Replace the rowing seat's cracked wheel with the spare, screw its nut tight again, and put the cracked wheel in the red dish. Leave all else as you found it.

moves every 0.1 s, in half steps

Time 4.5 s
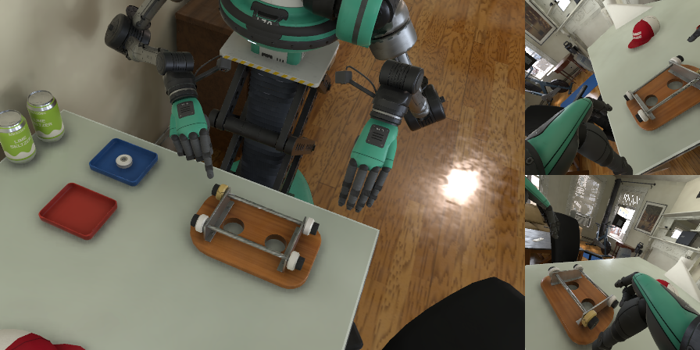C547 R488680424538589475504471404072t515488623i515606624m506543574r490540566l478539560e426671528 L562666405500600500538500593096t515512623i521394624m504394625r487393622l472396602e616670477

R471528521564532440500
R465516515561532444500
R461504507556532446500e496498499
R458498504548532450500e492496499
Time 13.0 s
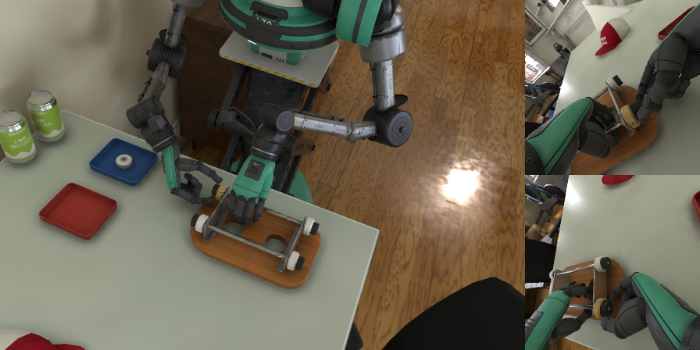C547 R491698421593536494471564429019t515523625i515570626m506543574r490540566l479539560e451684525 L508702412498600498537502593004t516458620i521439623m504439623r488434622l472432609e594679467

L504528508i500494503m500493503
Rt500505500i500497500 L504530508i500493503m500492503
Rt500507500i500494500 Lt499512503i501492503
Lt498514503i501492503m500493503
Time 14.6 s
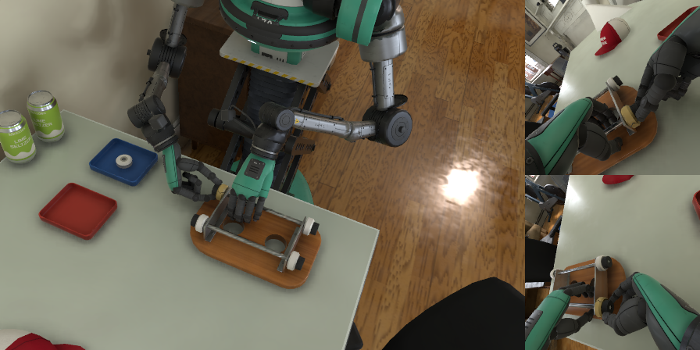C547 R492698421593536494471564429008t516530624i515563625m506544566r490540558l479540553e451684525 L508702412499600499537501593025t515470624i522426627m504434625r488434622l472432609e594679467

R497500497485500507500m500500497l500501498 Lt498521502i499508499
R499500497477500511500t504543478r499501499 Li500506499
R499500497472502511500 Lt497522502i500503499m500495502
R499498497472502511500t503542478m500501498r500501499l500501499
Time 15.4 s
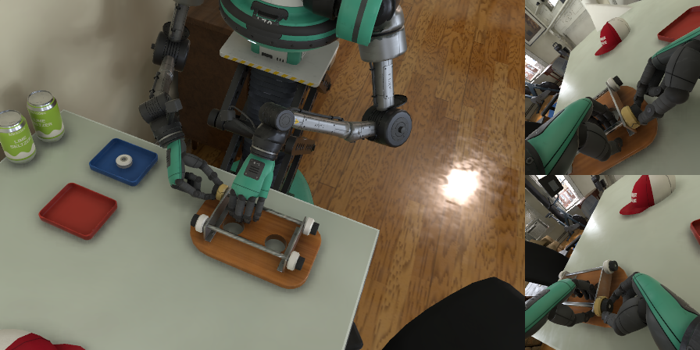C547 R492698422588545481465533412008t518531624i515564625m506545562r490542556l478542551e453684535 L508702412499600499537501593022t515471624i521434626m504434625r488434622l472432609e594679467

R498494495470502512500 Li500502499m501495502
R498494495471502511500t500540479i509457475 Lt497523501
R498492495471502511500 Lm500496502
R498492495470502512500 Lt497524501
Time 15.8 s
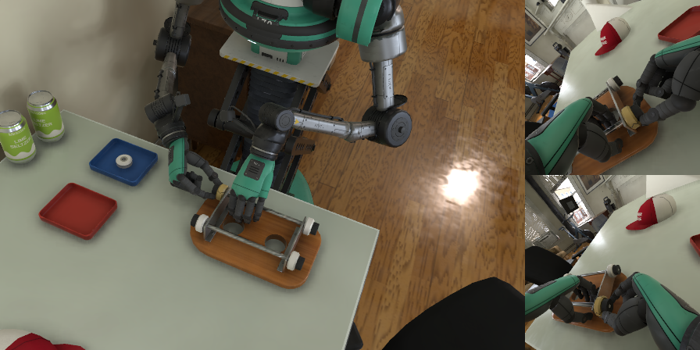C547 R492699422584547473463513408008t517531624i515564625m506545562r489543556l478542551e453684540 L508702412499600499537501593023t515473624i521435625m504434625r488434622l472432609e594679467

R497492497470502512500 Lt497522502i500499501
R499502497508500496500
hold
Lt497520502
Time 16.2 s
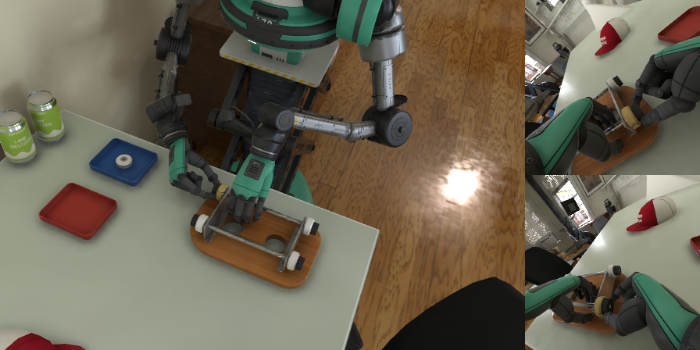C547 R492699421584547473462514408007t513532624i515563625m506545562r489543556l478542551e454684541 L508702412499600499537501593024t515473624i521435626m504434626r488434622l472432609e594679467

Lt497519501
hold
Lt497519501
R498500499497498501500
R496498499490500503500t506540479 Lt497517502
R496498499483500506500
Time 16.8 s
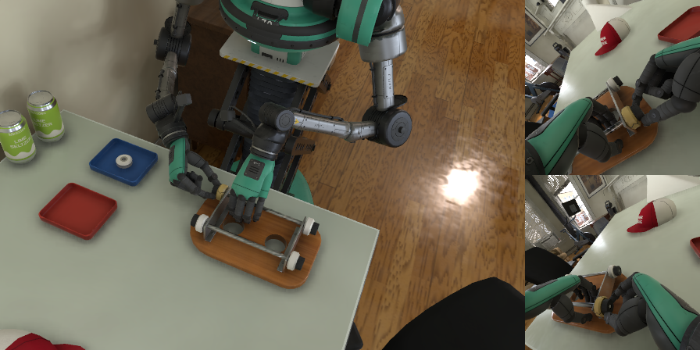C547 R492699421583547472462511408007t513532624i515563625m506545562r489543556l478542551e454684541 L508702412499600499537501593024t515473624i521435626m504434626r488434622l472432609e594679467

R496498499478500507500 Lt497516502m499497502
R496498499478500509500
R496498499478500509500
R496496499480500508500 Lt498516501m500497501
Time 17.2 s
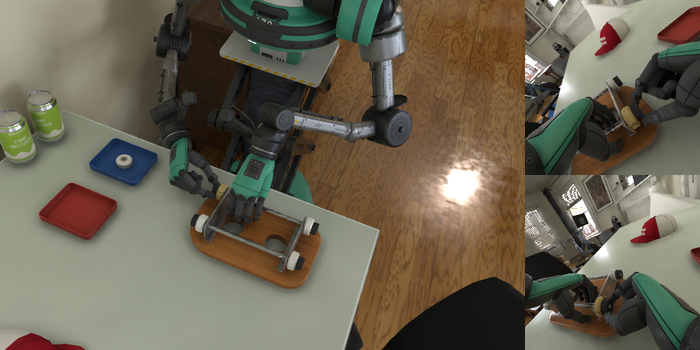C547 R492699421581547464462495408007t513532624i515563625m506545562r489543556l478542551e452684545 L508701412499600499538501593024t515473625i521434626m504434626r488434622l472432609e594679467

hold
Lt498515501m500498501
hold
Rt507540479
R499500497500500500500
Lt498514502
Lt498513502
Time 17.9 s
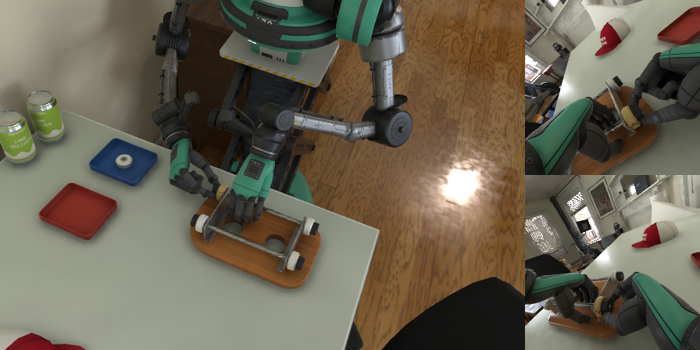C547 R492699421580547462462491408007t514532624i515563625m506545562r489543556l478542551e452683546 L508702412499600499538502593024t515473624i521435626m504434625r488434622l472432609e594679467

R499500497
hold
Lt498513502m500499501
Lt499512502
hold
Li499500499
Rt503524491i504474490
Rt500502500i500497500 Lm500500501
Rt500499500i497501500 Lt499512501i501500500
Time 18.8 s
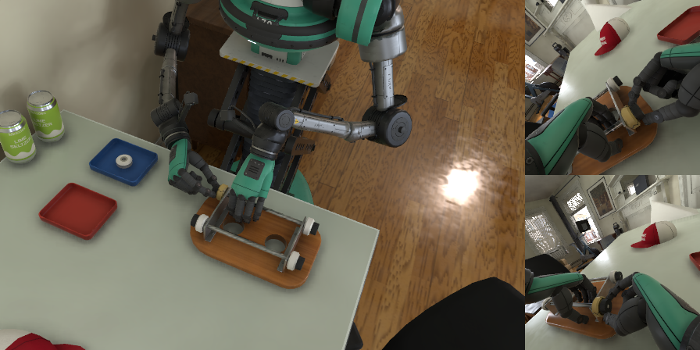C547 R491699421579547462461490408008t513531624i523563626m506545562r489543556l478542551e452683546 L508702412499600499538501593024t515472624i520434625m504433626r488434622l472432609e594679467

R504498499t501500499i494502499 L506532507
Rt502500499i499502499 Lt499511502
Rt502499500i499502500 Lt499510502m500500501
R501502498t502493500i498507500m500499504r500498502l500499501
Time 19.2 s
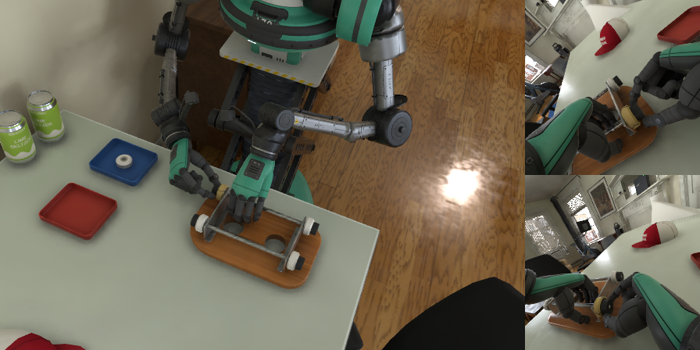C547 R492699421580547462462490408013t513528624i516567625m506545562r489543556l478542551e452683545 L508702412499600499538501593024t515473624i521434625m504433625r488434622l472432609e594679467

Rt502492500m500498507r500498506l501498505
Rt501496500i499502500m500499509r500499505l501497505
Rr500500503l500499504 Lt499510502m500501501
R497502490507500498500m500501504r500501504l500500503
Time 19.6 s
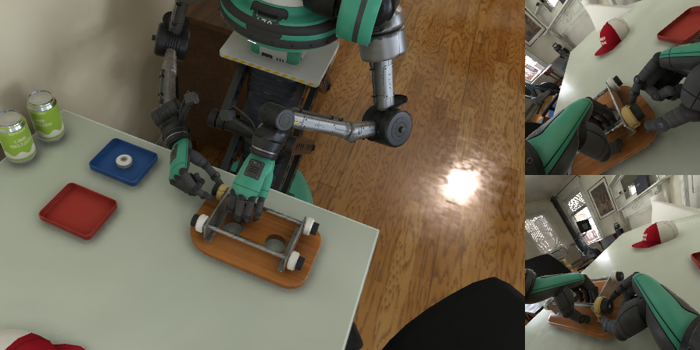C547 R492699421580547462462490408020t515522624i515571626m507543571r490541561l478540556e452683545 L508702412499600499538501593024t515472624i521434625m504433626r488434622l472432609e594679467

R489504477520498492500m500500502 Lm500502500
R484510469528498489500t500501501m500500502r500500502 Lt499509501
R485520471523500489500r500500502l501500501
R497520497515500495500t500505500
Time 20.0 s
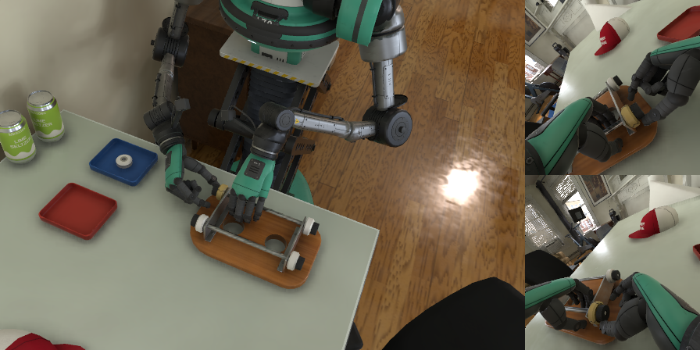C547 R490701418583547470463506407026t514516625i515571626m507543574r490541565l478540558e452684539 L508702412499600499538501593023t515472624i521434625m504434625r488434622l472432609e594679467

R518514543507500498500t501509499r500499501 L504530506
R526502563t501508499r500499501l500499501 Lt498509502
R517486536t500502500
R502472501t500499500
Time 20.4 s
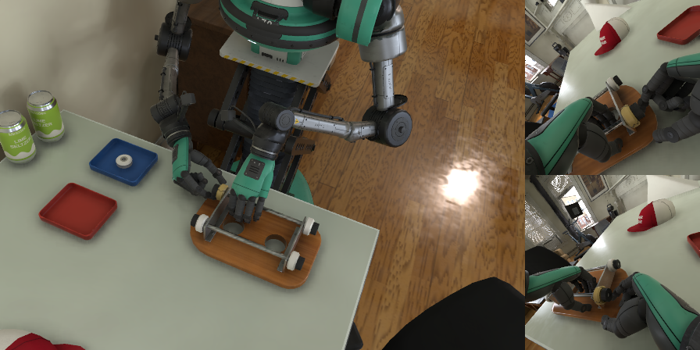C547 R493701426583547471462509408018t515525624i514572626m507543574r490540566l478539559e453683546 L508702413499600499538501593022t515471624i521434625m504434625r488434622l472432609e594679467

R498466489
R501464498i502496499 L504532506
R505464510i502492499 L504532506
R499474496i502489499
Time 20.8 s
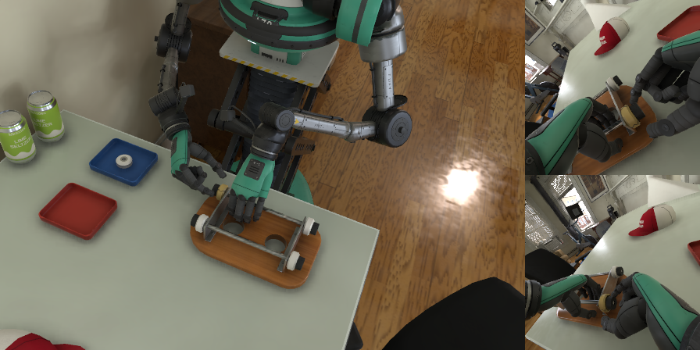C547 R493694425583547471462509408023t515523624i514579626m507543574r490540566l478539560e454684545 L508702412499600500538501593022t515472624i521434625m504435625r488434622l472432609e594679467

R481488453i502487498 L504530506m500499501
R473504433i501490498
R483516460i499500500
R499528496i499504501 L505532504
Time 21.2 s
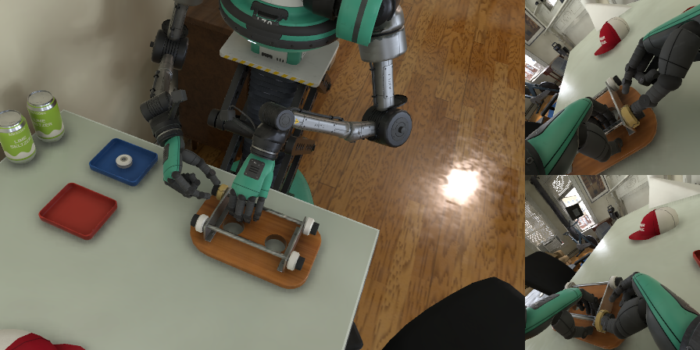C547 R490694417584547471463509408017t516522625i516566624m507543574r490540566l478539560e452684537 L508702413499600500538501593022t515472624i521434625m504435625r488434622l472432609e594679467

R502536507
R501542498t496501500
R496546488t493502500 Lm500499501
R502538501t491507499
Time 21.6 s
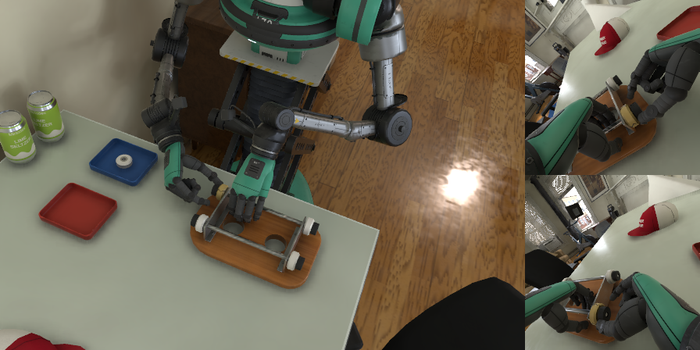C547 R490700418584547472463509407028t518514625i515570625m507543574r490540566l478539560e451684538 L508702413499600499538501593021t515471624i521434625m504434625r488434622l472432609e594679467

R516520542t493512498
R526502563t497511498
R517486536t501502500
R502474501t503499501 L504530506m500498501
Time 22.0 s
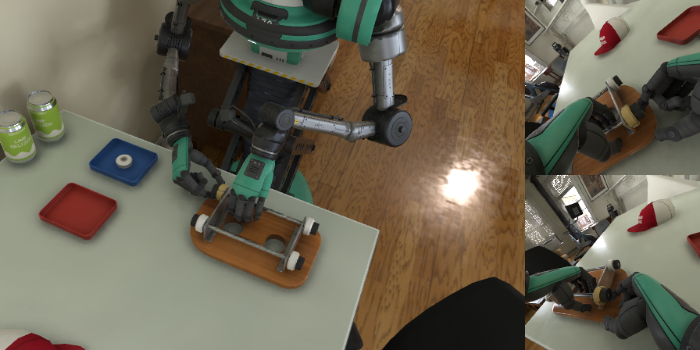C547 R493701426583547471462509408017t512526624i515572626m507543574r490540566l478539560e453683546 L508702413499600499538501593022t515471624i521434625m504435625r488434622l472432609e594679467

R498466489t503497501
R499462497 Lm500498501
R505464510i502492499
R499474496i502489499
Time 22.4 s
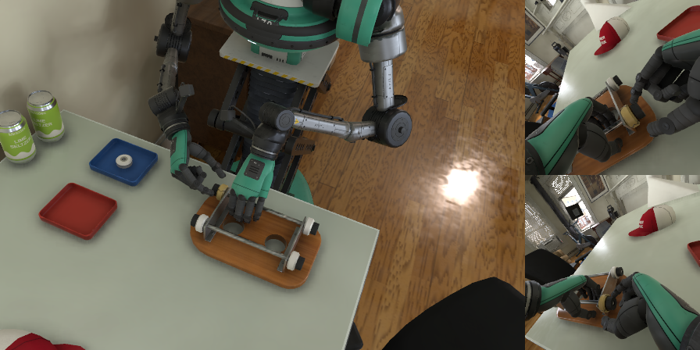C547 R493694425583547470462509408022t515523625i514578626m507543574r490540566l478539560e453684545 L508702413499600500538501593022t515471624i521434625m504435625r488434622l472432609e594679467

R483488453i501488499
R473504433i500491499 Lm500497502
R483518460i499500500 L503532503
R498530495i499503500
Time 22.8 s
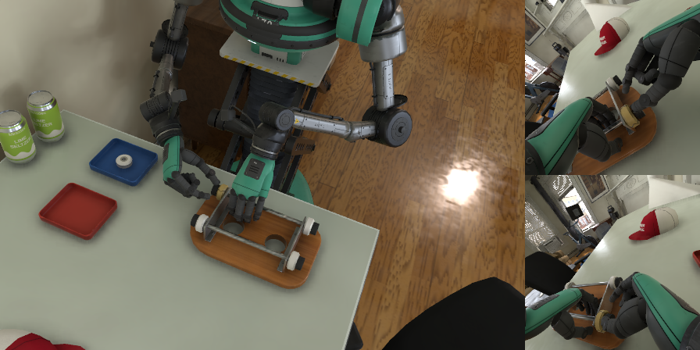C547 R489694417584547471463509408018t516522625i515566625m507543574r490540566l478539560e451684537 L508702413499600499538501593022t515471624i521434625m504435625r488434622l472432609e594679467

R502536507
R501542498i500502500
R496546488t493502499 Lt499511503
R502538501t492508499
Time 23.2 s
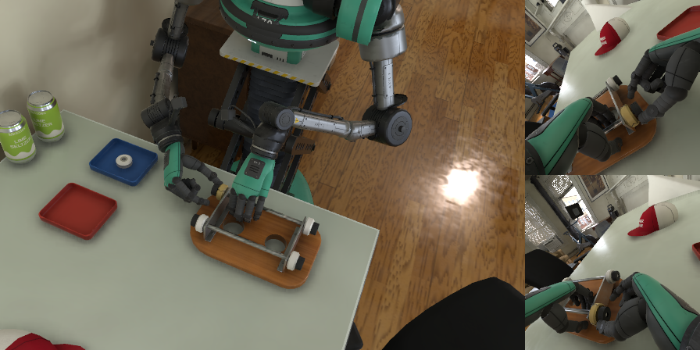C547 R490700418584547472463509407028t518514625i515570625m507543574r490540566l478539560e451684538 L508702413499600499537501593021t515470624i521434625m504434625r488434622l472432609e594679467

R516520542t494513498 Lt499512502
R526502563t498511498 Li500500501
R517486536t501502500 L505532504m500497501
R502474501t503498501 L505530504t499512502
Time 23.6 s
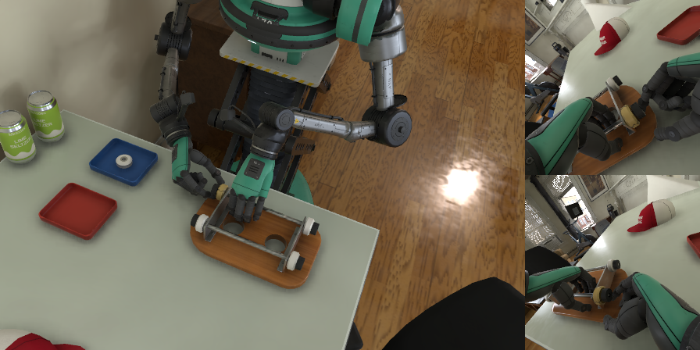C547 R493701426583547471462509408017t512526623i514572625m507543574r490540566l478539560e453683546 L508702413499600499538501593022t515471624i521434626m504434626r488434622l472432609e594679467

R497468490
R499462497 L505532504
R505462510i502492499
R499472496i502489499 Li499499500
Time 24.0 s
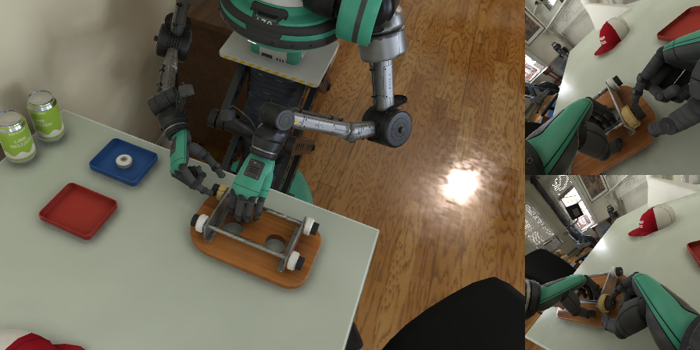C547 R492694425583547470462509408022t515524624i514578626m507543574r490540566l478539560e453684546 L508702412499600500538501593022t515472625i521435626m504434626r488434622l472432609e594679467

R483488453i502487499 L504530506t499512501
R473504433i501491499
R484518458i499500500 L505532504
R498530495i499504500 Li500499500m500498501
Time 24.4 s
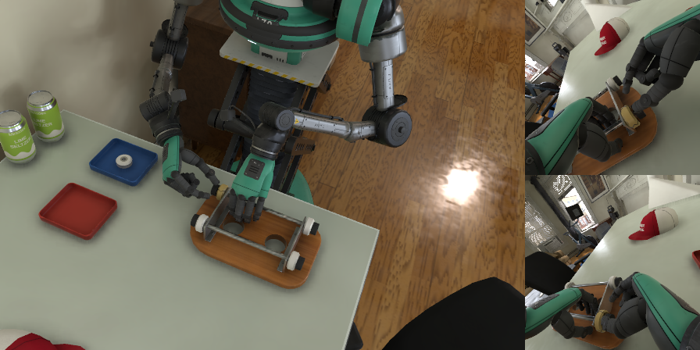C547 R489694417584547471463509408017t516522625i516566625m507543574r490540566l478539560e451684537 L508702412499600499538501593022t515472624i520435625m504434625r488434622l472432609e594679467

R502536507
R500542500t496501500
R498546489t492501500
R504540501t489507499 L503532503i501499500
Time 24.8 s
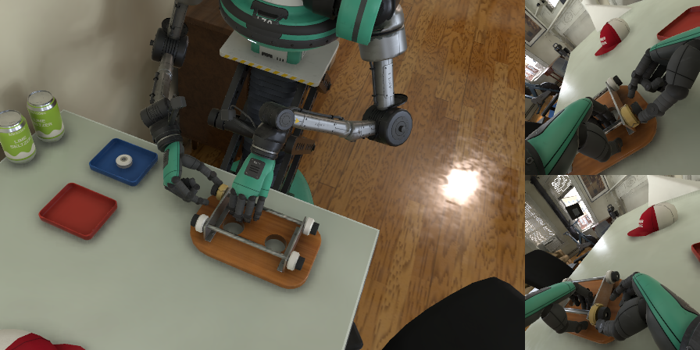C547 R489700418584547472463509407028t519513625i515570625m507543574r490540566l478539560e451684538 L508702413499600499538502593023t515471624i521434625m504433625r488434622l472432609e594679467

R518522543t492513498
R524504562t497511498
R514486537t502502500 Lm499498501
R500472500t503498501
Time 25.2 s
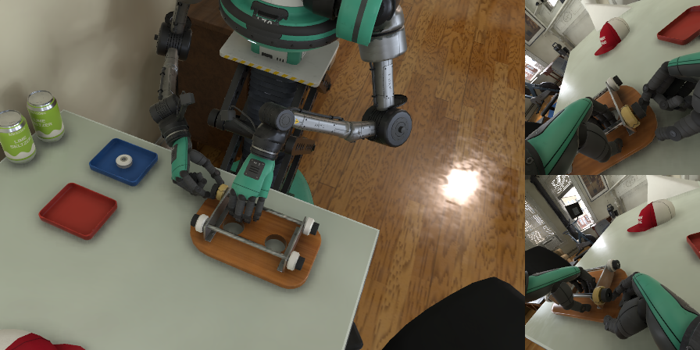C547 R493701426583547471463509408017t512526624i515572625m507543574r490540566l478539560e453683547 L508702413499600499538501593023t515472624i521434625m504434625r488434622l472432609e594679467

R497466490t503497501e507504492
R501462496i501496500
R507466511i502492500 Lt500511502
R499474496i502489500
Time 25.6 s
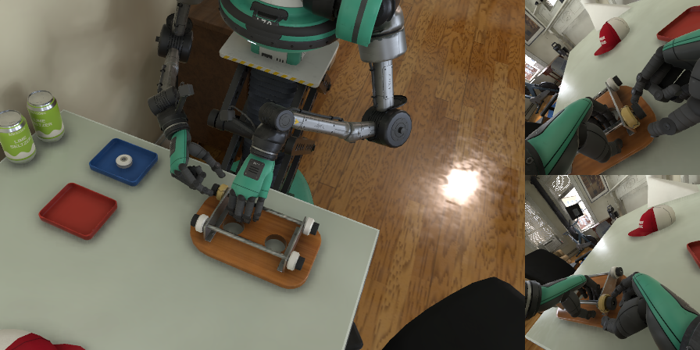C547 R492694425583547470462509408023t515523625i514578626m507543574r490540566l478539560e454684546 L508702412499600500538501593023t515472624i521434625m504435625r488434622l472432609e594679467

R483488453i502487499 Lm500497501
R473504433i501490499 Lt500511502i499499500
R483518460i500500499 Lt500511502
R498530495i499504500
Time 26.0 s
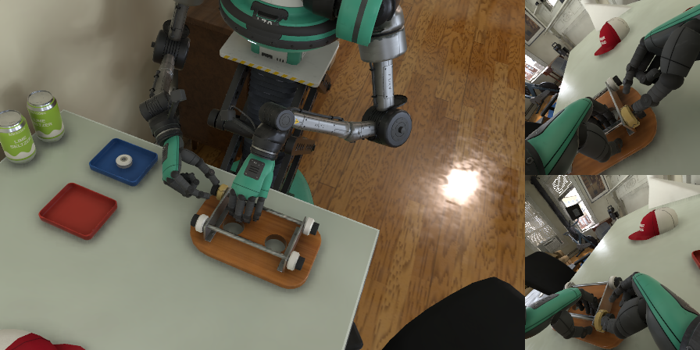C547 R489694417584547471463509408018t516522625i516566625m507543574r490540566l478539560e452684537 L508702413499600500538501593023t515472624i521434625m504434625r488434622l472432609e594679467

R502536507 Li500500501m500498502
R501542498
R498544487t493503499
R496536482t491509499
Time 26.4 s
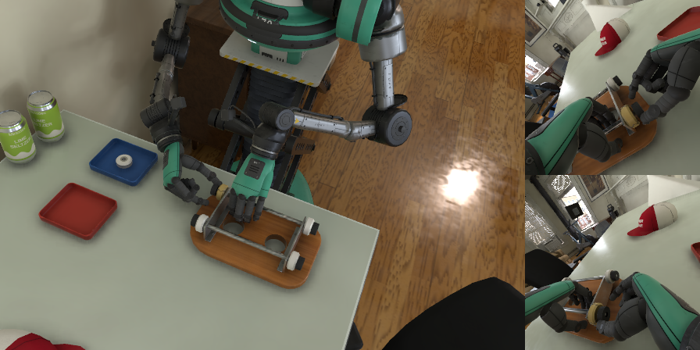C547 R489700418584547471463509407028t518513625i515570625m507543574r490540566l478539560e452684538 L508702413499600499538502593023t515472624i521434626m504434625r488434622l472432609e594679467

R495518485t494513498
R496506492500502500500t498513498 Lt500510502m500498501
Rt501509499
Rt503506499 Lt501510502
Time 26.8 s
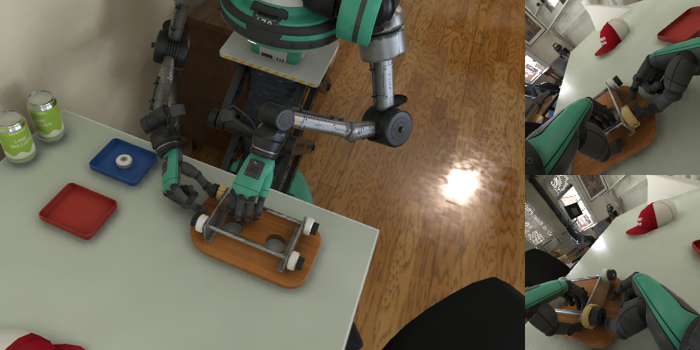C547 R489702416583547471463509408017t510525623i515570625m507543574r490540566l478539560e452684537 L508702412499600499538502593023t515472624i521434626m504434625r488434622l472432609e594679467

R499502497t504503500
Rt505501500
R501502503t505499501 Lt501510502
R517502534t505498501
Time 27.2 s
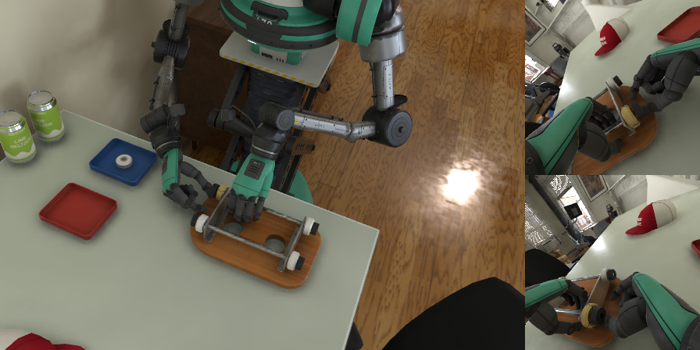C547 R489702417583547471462509408013t512529623i515570625m507543574r490540566l478539560e452684537 L508702412499600499538501593023t515472624i521434626m504434625r488434622l472432609e594679467

R533500567t505497501 Lt501509502
R529490555t505496501
R509480516t500497500
R497472490 Lm500498501
